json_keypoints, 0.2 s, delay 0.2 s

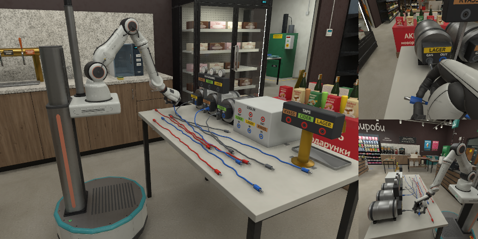R 614 257 860, 7 56 -82, 98 -18 -4, 0, tips 22 50 154, 26 80 156, 9 63 90, -14 60 82, -31 59 73. Base. Camera 120 -1594 1362, 27 91 -32, 96 -29 -1
{"arm": {"points": [605.3, 189.9, 958.8, 604.1, 259.2, 860.3, 623.7, 255.5, 859.5], "thumb": [22.3, 50.4, 153.8], "index": [25.9, 80.4, 156.0], "middle": [9.2, 62.5, 90.2], "ring": [-14.5, 60.3, 81.9], "little": [-31.2, 58.8, 72.7]}, "base": [0.0, 0.0, 0.000]}

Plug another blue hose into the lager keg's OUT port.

{"arm": {"points": [569.8, 170.0, 1002.8, 581.8, 239.6, 905.2, 599.4, 230.4, 902.9], "thumb": [28.3, 78.5, 138.0], "index": [31.7, 53.8, 138.3], "middle": [9.3, 63.9, 89.0], "ring": [-14.5, 61.3, 78.9], "little": [-31.0, 59.3, 71.8]}, "base": [0.1, 0.0, 0.000]}
